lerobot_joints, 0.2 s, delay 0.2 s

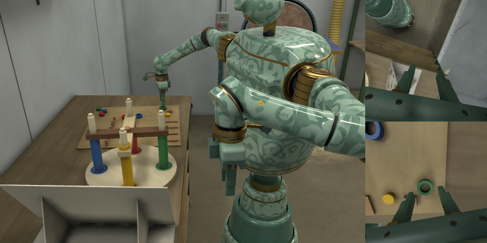R joints 99 104 -125 80 114 -71 3, 214 -683 58, 0 0 -100, -15 -99 0, 49. L joints 102 76 -83 118 143 -128 -110, 377 372 295, -1 1 -100, 31 95 1, 44. Torso joints 387. Base. Camera 686 926 769, -30 -84 -45, -94 35 -2
{"right_j1.pos": 99.4, "right_j2.pos": 104.2, "right_j3.pos": -124.5, "right_j4.pos": 79.9, "right_j5.pos": 114.2, "right_j6.pos": -70.7, "right_j7.pos": 3.0, "right_grip.pos": 44, "left_j1.pos": 101.5, "left_j2.pos": 76.2, "left_j3.pos": -83.0, "left_j4.pos": 117.7, "left_j5.pos": 143.2, "left_j6.pos": -127.7, "left_j7.pos": -110.0, "left_grip.pos": 40, "t1.pos": 387.4, "forward.pos": 0.0, "left.pos": 0.0, "turn_left.pos": 0.0}

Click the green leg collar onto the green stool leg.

{"right_j1.pos": 93.6, "right_j2.pos": 98.3, "right_j3.pos": -130.1, "right_j4.pos": 75.7, "right_j5.pos": 118.1, "right_j6.pos": -58.7, "right_j7.pos": -2.7, "right_grip.pos": 44, "left_j1.pos": 100.9, "left_j2.pos": 76.2, "left_j3.pos": -83.1, "left_j4.pos": 117.6, "left_j5.pos": 142.4, "left_j6.pos": -127.0, "left_j7.pos": -110.5, "left_grip.pos": 41, "t1.pos": 390.2, "forward.pos": 0.0, "left.pos": 0.2, "turn_left.pos": 0.0}
